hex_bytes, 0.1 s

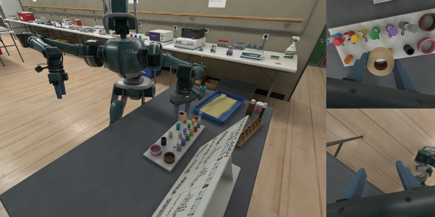R -538 419 772, -1 98 -18, -25 17 95, 60. L 92 441 628, 0 100 0, -85 0 -52, 49. Base. Camera 1333, 1 55 84, 100 -1 0

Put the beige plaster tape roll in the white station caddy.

8008008008008008007407D08428088057FD77B911800800800
